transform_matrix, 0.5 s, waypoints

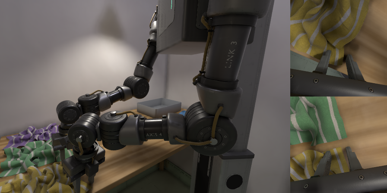R 492 -34 14, 8 -5 -100, -84 -55 -3, 36. L 395 97 16, 15 -16 -98, -67 -74 2, 38. Base. Camera 242 505 391, -9 -97 -21, -100 9 2
right matrix: 0.544 -0.836 0.076 0.492 -0.835 -0.548 -0.053 -0.034 0.086 -0.034 -0.996 0.014; gripper: 0.036
left matrix: 0.729 -0.669 0.146 0.395 -0.651 -0.743 -0.156 0.097 0.213 0.019 -0.977 0.016; gripper: 0.038
base: 0.000 0.000 0.000

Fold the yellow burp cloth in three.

right matrix: 0.544 -0.836 0.075 0.492 -0.835 -0.548 -0.052 -0.034 0.085 -0.034 -0.996 0.011; gripper: 0.030
left matrix: 0.730 -0.669 0.140 0.395 -0.651 -0.743 -0.156 0.098 0.209 0.023 -0.978 0.011; gripper: 0.031
base: 0.000 0.000 0.001
